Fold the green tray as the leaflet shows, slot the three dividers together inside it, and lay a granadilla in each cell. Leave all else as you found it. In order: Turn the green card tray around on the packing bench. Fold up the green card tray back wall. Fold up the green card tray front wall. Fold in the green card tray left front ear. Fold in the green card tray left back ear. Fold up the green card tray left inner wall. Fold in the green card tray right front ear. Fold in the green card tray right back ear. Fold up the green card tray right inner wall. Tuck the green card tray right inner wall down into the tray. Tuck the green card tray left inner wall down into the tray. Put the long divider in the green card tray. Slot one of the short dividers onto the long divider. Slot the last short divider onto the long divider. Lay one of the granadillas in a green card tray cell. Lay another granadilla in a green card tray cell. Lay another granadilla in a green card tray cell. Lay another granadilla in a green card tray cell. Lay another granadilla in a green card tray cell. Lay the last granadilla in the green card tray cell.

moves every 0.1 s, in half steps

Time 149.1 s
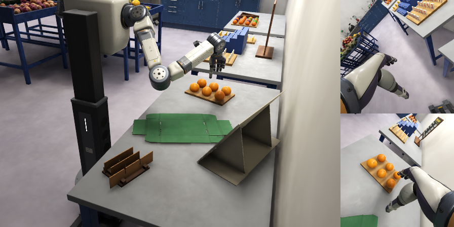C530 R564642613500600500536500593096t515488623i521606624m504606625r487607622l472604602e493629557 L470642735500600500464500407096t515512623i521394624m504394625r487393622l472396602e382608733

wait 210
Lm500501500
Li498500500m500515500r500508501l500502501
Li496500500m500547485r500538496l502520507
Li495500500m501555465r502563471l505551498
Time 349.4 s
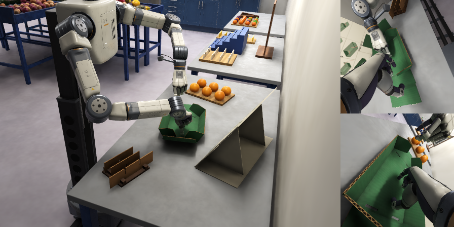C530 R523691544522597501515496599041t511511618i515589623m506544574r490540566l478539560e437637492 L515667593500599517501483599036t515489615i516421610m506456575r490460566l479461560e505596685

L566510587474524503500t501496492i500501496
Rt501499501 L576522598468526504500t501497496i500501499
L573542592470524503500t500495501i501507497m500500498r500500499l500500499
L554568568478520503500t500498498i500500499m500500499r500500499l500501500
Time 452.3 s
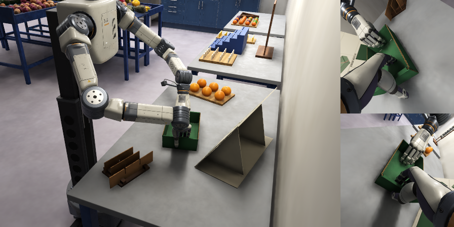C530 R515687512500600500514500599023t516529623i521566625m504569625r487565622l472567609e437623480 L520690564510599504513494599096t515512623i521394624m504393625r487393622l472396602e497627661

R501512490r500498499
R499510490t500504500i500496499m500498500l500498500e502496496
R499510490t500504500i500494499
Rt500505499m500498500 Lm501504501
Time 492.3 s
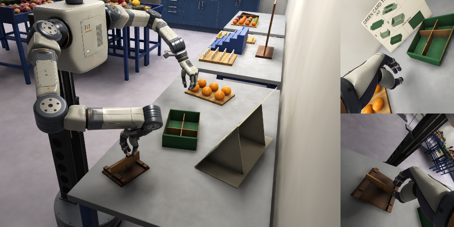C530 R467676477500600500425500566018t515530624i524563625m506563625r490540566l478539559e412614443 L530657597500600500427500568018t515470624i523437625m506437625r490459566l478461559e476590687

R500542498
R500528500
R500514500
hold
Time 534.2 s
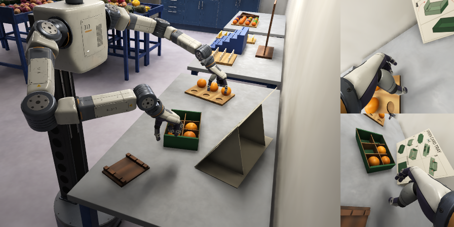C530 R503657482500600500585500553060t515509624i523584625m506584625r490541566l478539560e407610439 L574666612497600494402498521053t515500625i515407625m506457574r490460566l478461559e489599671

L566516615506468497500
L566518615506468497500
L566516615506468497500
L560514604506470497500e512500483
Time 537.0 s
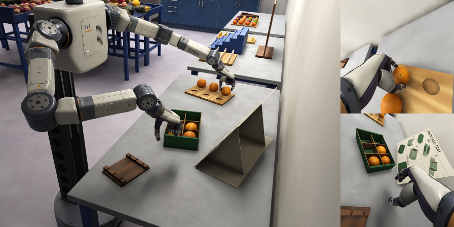C530 R503657482500600500585500553060t515509624i523584625m506584625r490541566l478539560e407610439 L594682649500600500401500486035t515489624i516421625m506457571r490460563l479461557e494605661

Li501514498m500500497r500500497
Lm500500497r500500497l500500498
Lt501486499m500500497r500500497l500500498
L500494500
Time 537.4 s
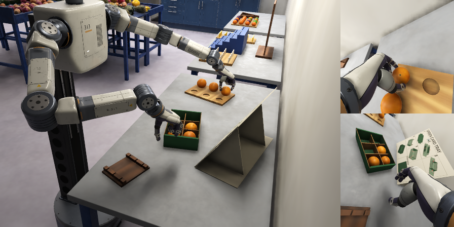C530 R503657482500600500585500553060t515509624i523584625m506584625r490541566l478539560e407610439 L594682649500600500401500486035t515489625i515422625m506457568r490460560l479461554e494605661

L500488500m500500497r500499497l500499498
L500474500
L500458500m500500497l500499498
L495434493500502500500m500499498r500499499l500499499
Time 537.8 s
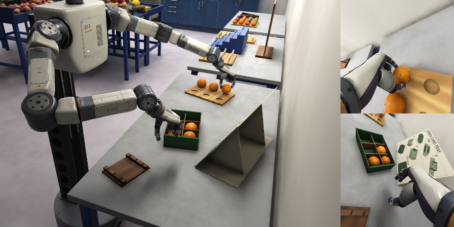C530 R503657482500600500585500553060t515509624i523584625m506584625r490541566l478539560e407610439 L594676649500600500401500486034t515489625i515422625m506456564r490459557l479459552e493603663

L483414476500506502500e487456542
L462420452498514502500e479458549
L441450424496522502500m500499499r499499499l500499499e475472545
L425482404496528502500e476488535
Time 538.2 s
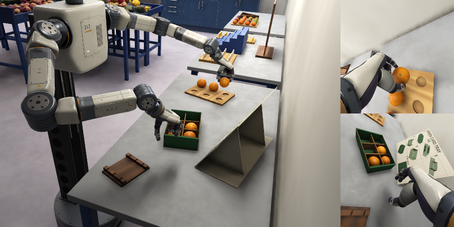C530 R503657482500600500585500553060t515509624i523584625m506584625r490541566l478539560e407610439 L586663638499600499400499497035t515489625i515422625m506455563r490458556l478458551e489596672

L422496396494528503500e479494527
L421498394494530503500e486494518
L420498396494530503500
L420496396494530503500
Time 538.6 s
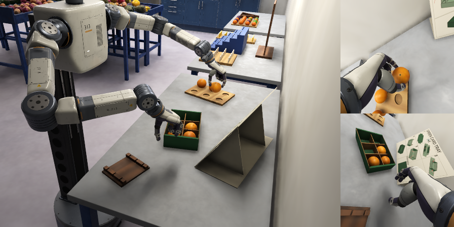C530 R503657482500600500585500553060t515509624i523584625m506584625r490541566l478539560e407610439 L571663617498600496401498517035t515489625i515422625m506455563r490458556l478458551e486595676

L422496398494530503500
L422496396494530505500
L421498394494530505500
L421500394494530503500
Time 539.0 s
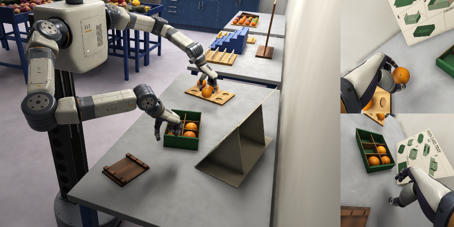C530 R503657482500600500585500553060t515509624i523584625m506584625r490541566l478539560e407610439 L555662597494600493407497536035t515489625i515422625m506455563r490458556l478458551e486597675

L422502396494528503500e515514476
L422504396494528503500e519514472
L422504396494530503500
L424504398494530503500
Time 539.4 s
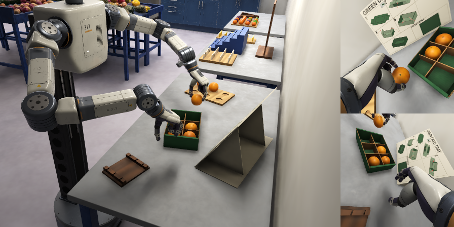C530 R503657482500600500585500553060t515509624i523584625m506584625r490541566l478539560e407610439 L540663576492599491416498554035t515489625i515422625m506455563r490458556l478458551e489600670

L422504396494530503500
L422504396496528502500
L422504396494530503500
L426504402494528503500e523522441
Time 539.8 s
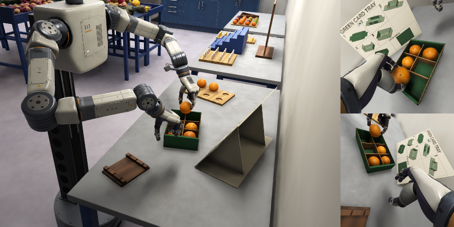C530 R503657482500600500585500553060t515509624i523584625m506584625r490541566l478539560e407610439 L525664556488599490428498570035t515489625i515422625m506455563r490458556l478458551e494606660

L434502413494524503500
L446500430496520500500
L458502446498516500500
L474502467498510500500
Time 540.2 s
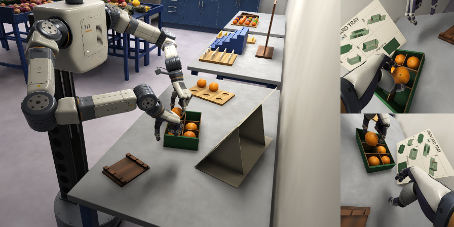C530 R503657482500600500585500553060t515509624i523584625m506584625r490541566l478539560e407610439 L514664543486599490438499578035t515489625i515422625m506455563r490458556l478458551e497610650

L490500485
hold
hold
hold
hold
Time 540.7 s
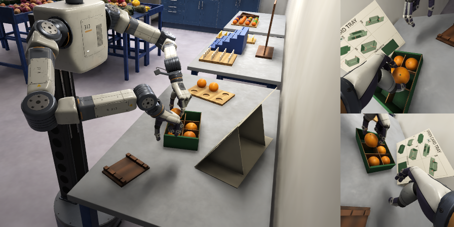C530 R503657482500600500585500553060t515509624i523584625m506584625r490541566l478539560e407610439 L514664542486598489439500579035t515489625i515422625m506455563r490458556l478458551e497611649

hold
hold
L504512500500502500500
L506524499500504500500
L504542502
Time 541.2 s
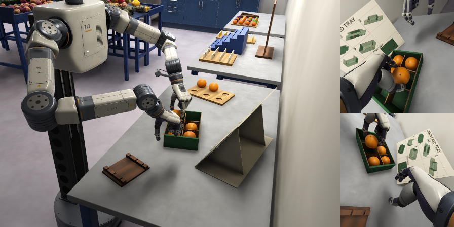C530 R503657482500600500585500553060t515509624i523584625m506584625r490541566l478539560e407610439 L515667541486598490440500580035t515489625i515422625m506455563r490458556l478458551e497611649

L502552502500502500500
L500558502
L500554500
L500544500
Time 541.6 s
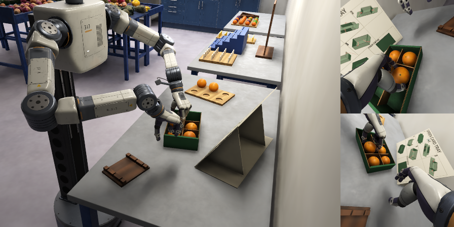C530 R503657482500600500585500553060t515509624i523584625m506584625r490541566l478539560e407610439 L515677541486598489440500580035t516489625i515422625m506455563r490458556l478458551e495616648

L500532500
L498532504
L498534504
hold
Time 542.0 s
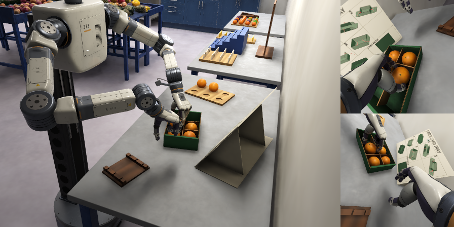C530 R502656482500600500585500553060t515509624i523584625m506584625r490541566l478539560e407610439 L515678541485598490440499580036t516489624i515422625m506455563r490458556l478458551e495616646

hold
hold
hold
L499530506t500493500i501506500
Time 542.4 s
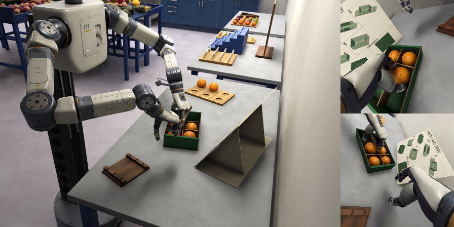C530 R502656482500600500585500553060t515509624i523584625m506584625r490541566l478539560e407610439 L515678541485598491440498580036t516489624i515422625m506455563r490458556l478458551e496616646

L499524506t500501500i500501500e495506507
L499506506t500502500i500498500
L499482508t500505500i500496500
L504440516t500511500i500488500m500501503r500501502l500501501
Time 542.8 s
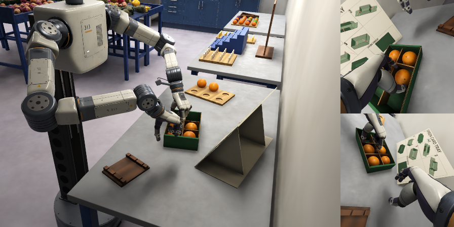C530 R503657481500600500585500553060t515509624i523584625m506584625r490541566l478539560e407610439 L515676542485598491440498580041t516493624i515418626m506455563r490458556l478458551e496615647

L515406528498498496500i500487500m500501506r501503503l501503503
L531420563500494496500t499505500r500501506l500501504
L547460593502492498500m500500506r500500504l500501503
L560490616504490498500m500500505r500501503l501501505e473454584
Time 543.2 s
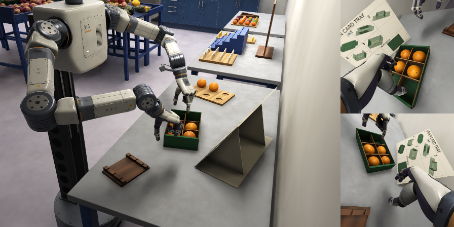C530 R503656481500600500585500553060t515509624i523584625m506584625r490541566l478539560e407610439 L522663555488599491437500578053t515500624i515407625m506456570r490460562l478460555e495607657

L564500619504490498500m500501505r500500502e469454580
L562504620504490498500r500500502l501500504
L560502618504490498500r500500502l500500502
L560502616504490496500r500500502
